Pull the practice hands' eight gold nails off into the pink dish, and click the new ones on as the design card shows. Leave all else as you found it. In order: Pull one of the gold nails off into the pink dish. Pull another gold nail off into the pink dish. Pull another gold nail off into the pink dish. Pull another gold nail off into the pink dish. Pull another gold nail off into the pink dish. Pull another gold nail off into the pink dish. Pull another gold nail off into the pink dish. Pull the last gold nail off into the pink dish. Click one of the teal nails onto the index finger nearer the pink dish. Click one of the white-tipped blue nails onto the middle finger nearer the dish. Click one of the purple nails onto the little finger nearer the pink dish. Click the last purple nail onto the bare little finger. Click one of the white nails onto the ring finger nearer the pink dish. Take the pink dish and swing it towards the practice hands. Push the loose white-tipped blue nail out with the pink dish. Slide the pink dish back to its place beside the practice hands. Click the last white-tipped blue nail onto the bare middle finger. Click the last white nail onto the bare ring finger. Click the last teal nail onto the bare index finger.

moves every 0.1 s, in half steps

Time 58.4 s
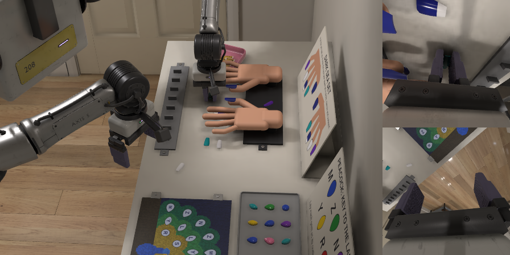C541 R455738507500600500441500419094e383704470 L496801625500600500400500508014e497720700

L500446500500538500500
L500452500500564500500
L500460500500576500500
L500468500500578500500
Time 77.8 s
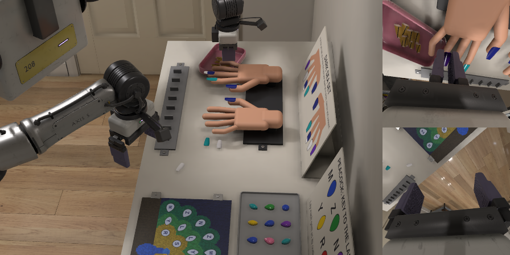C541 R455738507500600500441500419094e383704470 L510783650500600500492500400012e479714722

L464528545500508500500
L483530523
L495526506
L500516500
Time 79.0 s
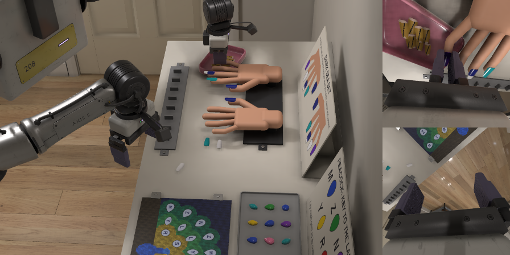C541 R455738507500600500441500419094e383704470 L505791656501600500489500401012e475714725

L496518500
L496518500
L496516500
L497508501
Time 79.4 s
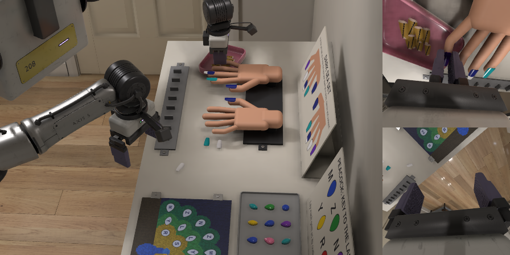C541 R455738507500600500441500419094e383704470 L505791656501600500489500401012e475714725

L500500500
L500498500
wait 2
L500498500500500500510
L500498500500500500507
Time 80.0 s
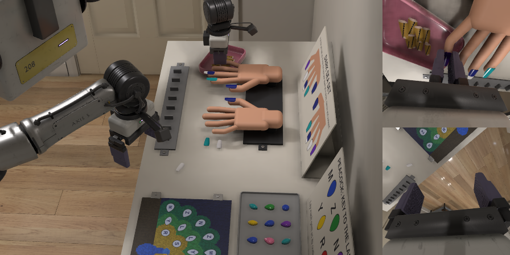C541 R455738507500600500441500419094e383704470 L505791656500600500489500401012e475714725

hold
hold
hold
hold
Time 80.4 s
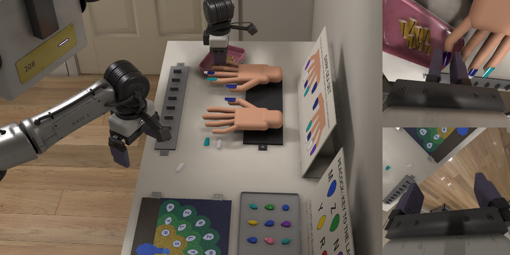C541 R455738507500600500441500419094e383704470 L505791656500600500489500401019e475714725

L500494500
L500482500
L500468500500500500540
L500456500500500500540
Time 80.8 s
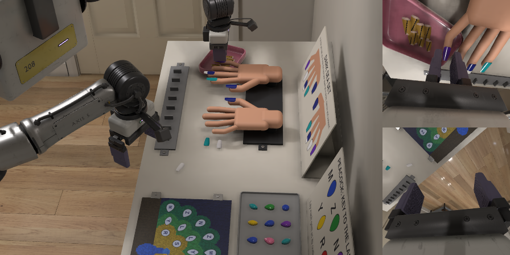C541 R455738507500600500441500419094e383704470 L505786656500600500489500401019e474713726

L508442484495500502540
L520434457488500503540
L533444425473502505540
L542470400459504507540
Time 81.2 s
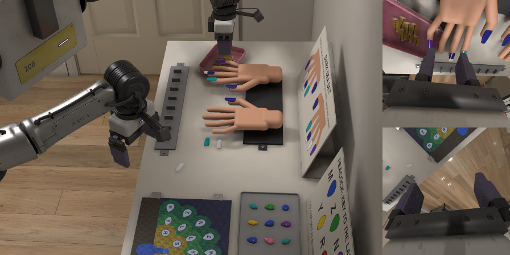C541 R455738507500600500441500419094e383704470 L510775645497599486488486402044e476713724

L545490393447504510540
L542496396439504511540
Re499500502 L539494403435504512537e528504473
L536494409433504511500e529506471
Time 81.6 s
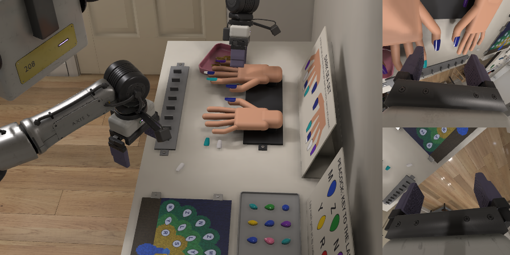C541 R455738507500600500441500419094e383704470 L518773624488584447488446417080e483714718

L542492405432504508500e533514462
L545494399435502507500e541526451
L547504400444500507500e547534438
L542526409458500505500e546544431
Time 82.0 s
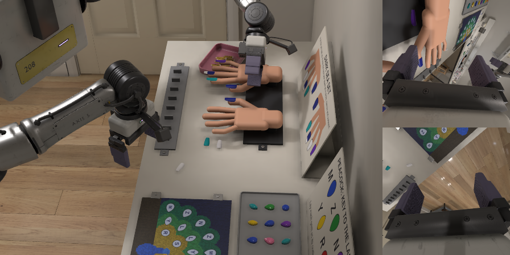C541 R455738507500600500441500419094e383704470 L526772606483557419491418444094e492719707

L531546433472500503500e532556442
L514562465487500500500e513564462
L505560489494500499500e500556482
L500548500e494538493
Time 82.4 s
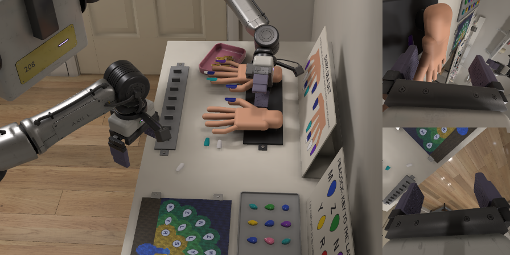C541 R455738507500600500441500419094e383704470 L531784596482545413491411456094e495730699

L499528502e497520496
Le498508499
L500504500
hold
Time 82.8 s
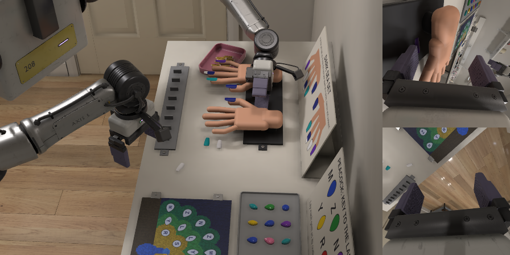C541 R455738507500600500441500419094e383704470 L530786596483545413491411456094e495733698

hold
L498504490496500503500
L496508480492498503500
L493506472488498503500e496534489
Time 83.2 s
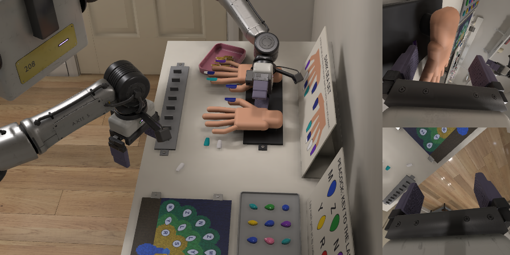C541 R455738507500600500441500419094e383704470 L530787595482543411492410458094e495735697

L493502472486500502500
L495500478488500501500
L499498484491500500500
L500504491e496520494
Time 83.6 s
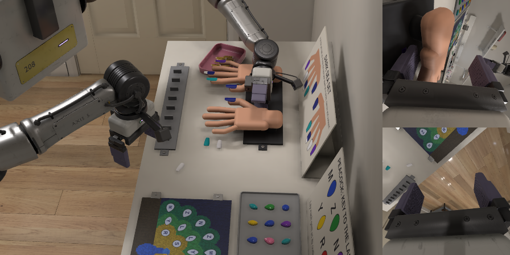C541 R455738507500600500441500419094e383704470 L529787590482535408493406466094e495740695

L499510497e495520497
L501510512504500500500e495504506
L504506524512500499500e496490514
L506506534517500497500e494488517
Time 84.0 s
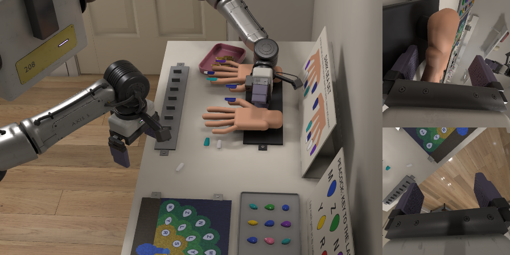C541 R455738507500600500441500419094e383704470 L530789592482539410493408462094e494742696

L505506536517500497500e496482518
L505508536517500497500
L506508534517500497500
L504506529514500498500
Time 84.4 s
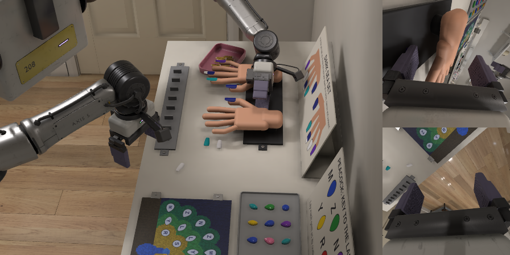C541 R455738507500600500441500419094e383704470 L531789599483549415491413452093e493737699

L502506523510500498500
L500500513
L499492506
hold
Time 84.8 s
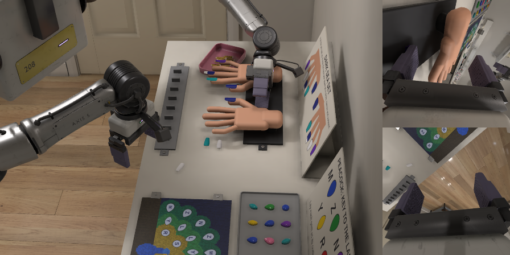C541 R455738507500600500441500419094e383704470 L531788601484552416490415449094e493735701

hold
hold
hold
L500480500502500501460
L500458500504500500460
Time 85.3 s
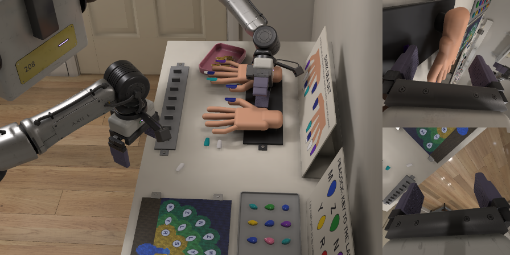C541 R455738507500600500441500419094e383704470 L531787601484552416490415448094e493735701

L502434501515500496460
L500424504529500494500
L502442514551502491500
L503476526567500489460
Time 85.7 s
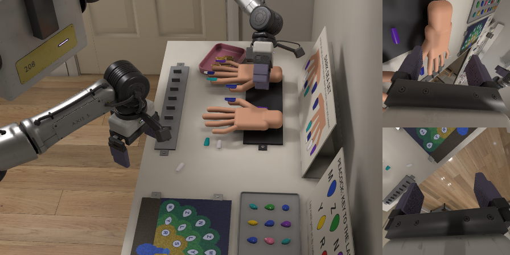C541 R455738507500600500441500419094e383704470 L531774603486569429487428432075e494725702

L504514524575500486460
L504538520576500485460
L504556515576500485463e538494427
L504564515572498487500
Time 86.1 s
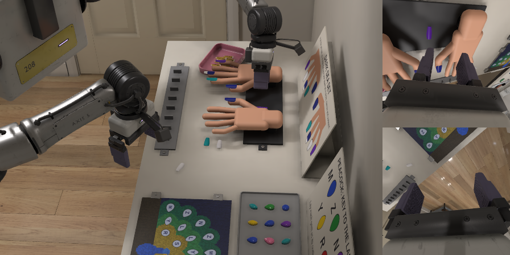C541 R455738507500600500441500419094e383704470 L532780607495596474482473405039e500722692

L502572510553498490500
L499576506531500495500
L497564505
L499544502
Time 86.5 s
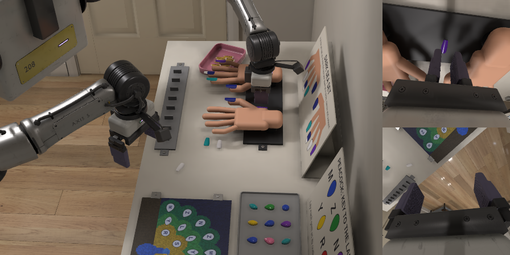C541 R455738507500600500441500419094e383704470 L533794609500600500482500402020e504726682

L498520499
hold
L500500500501500498500
hold
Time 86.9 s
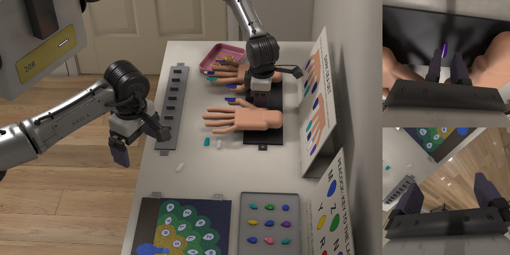C541 R455738507500600500441500419094e383704470 L533796609500600500482500402020e504727682

hold
L501516503499502502500
L503528508499504502500
L501532507
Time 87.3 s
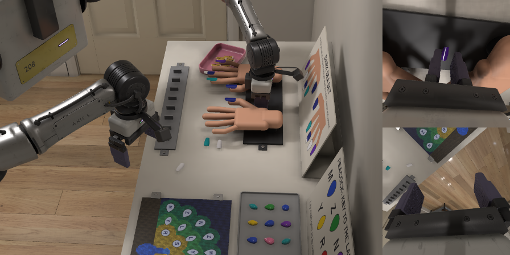C541 R455738507500600500441500419094e383704470 L533799609500600500481500402020e504728682

L501524503500502500480
L500514500
hold
hold
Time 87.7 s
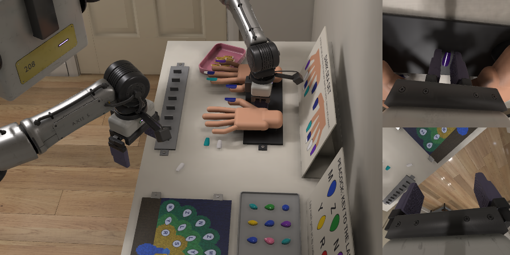C541 R455738507500600500441500419094e383704470 L533802610500600500480500402015e504729681

hold
hold
hold
L498496499
L498486499
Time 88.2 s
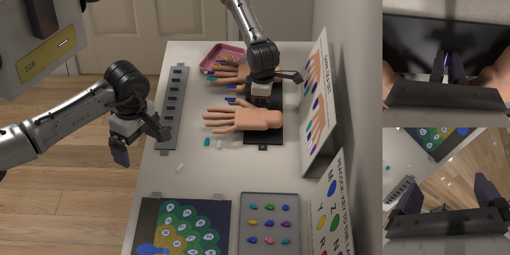C541 R455738507500600500441500419094e383704470 L533801610500600500480500402012e504729681

L499464497e502478505
L499442497500506500500
L493424492500532500500
L483422485500562500500
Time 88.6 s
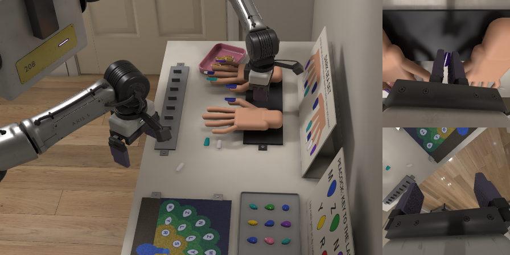C541 R455738507500600500441500419094e383704470 L532789609500600500465499406012e504724683

L472442476502578501500
L467470471502582501500
L466488469500582500500e507494479
L469496472500582500500e507494481
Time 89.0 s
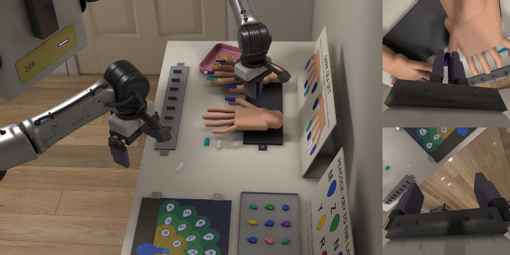C541 R455738507500600500441500419094e383704470 L526783604500600500424500436012e505721681

L473498477500582500500e506496483
L475500477500582500500e505500485
L475500477500582500500e505498485
L475500477500582500500e505498485
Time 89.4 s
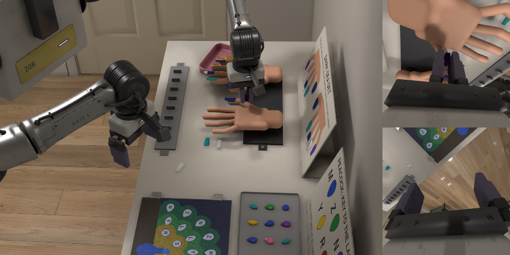C541 R455738507500600500441500419094e383704470 L521783599500600500401500489012e506721677

L476500480500582500500e504498486
L476502480500582500500e505498480
L477500478500582500500
L475500477500580500500
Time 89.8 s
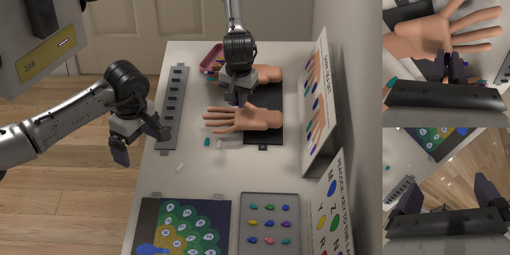C541 R455738507500600500441500419094e383704470 L515783594500600500415500553012e507720674

L473500477500580500500
L472500476500582500500
L471500473500582500500
L466500469500582500500e506494472
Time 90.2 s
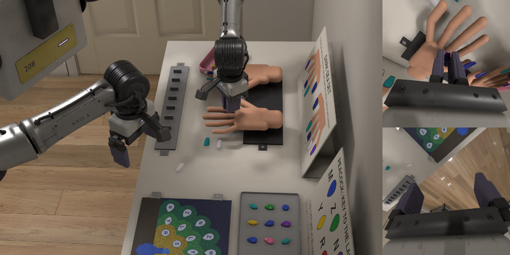C541 R455738507500600500441500419094e383704470 L509783588501600500459500591012e508721669

L456500462500582500500e507496461
L448504456500578500500e507500452
L448516456499558502500e505506447
L455526459499536502500e502516453
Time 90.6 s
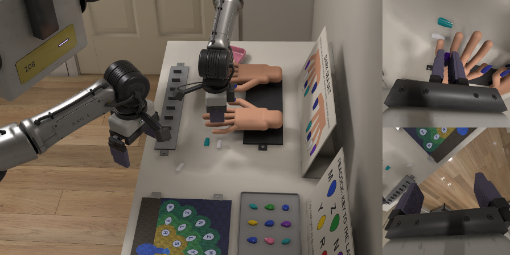C541 R455738507500600500441500419094e383704470 L499785580500600500506500600012e510720660

L473530477500516500500e500518467
L489528490
L500518500500500500500
hold
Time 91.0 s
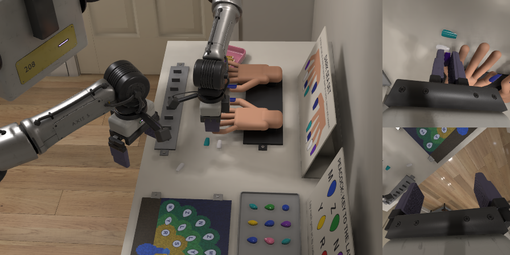C541 R455738507500600500441500419094e383704470 L497789577500600500511500599012e509724656

hold
hold
L499506502
L499514502
L497518501
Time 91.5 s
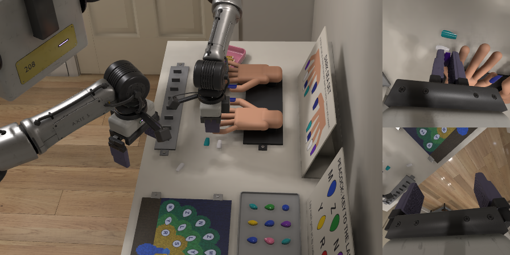C541 R455738507500600500441500419094e383704470 L497791578500600500510500599012e509724656

L497516501
L496516503
L496520503
hold
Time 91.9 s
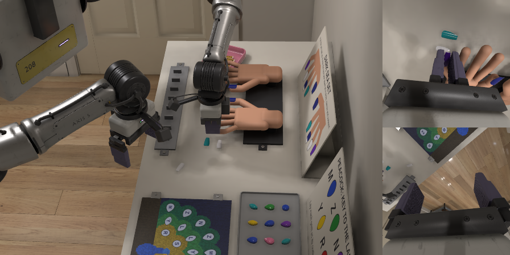C541 R455738507500600500441500419094e383704470 L497791578501600499510501599012e509725656

hold
L496508503
L497500501
L497498501
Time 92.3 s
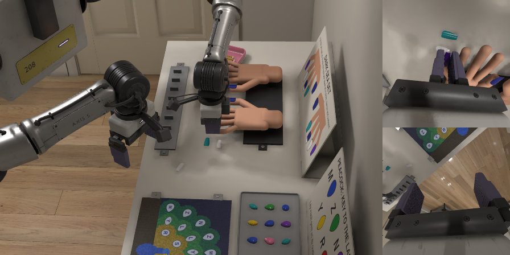C541 R455738507500600500441500419094e383704470 L497791578500600500510500599012e509725656

hold
hold
L500500500
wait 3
L500500500500500500510
hold
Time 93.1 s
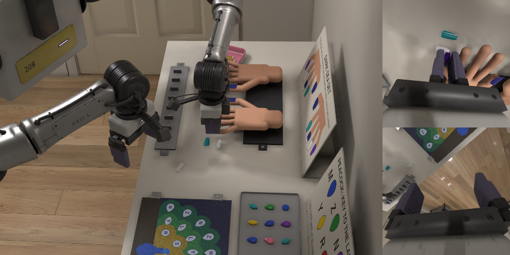C541 R455738507500600500441500419094e383704470 L497791578500600500510500599012e509725656

hold
hold
hold
hold
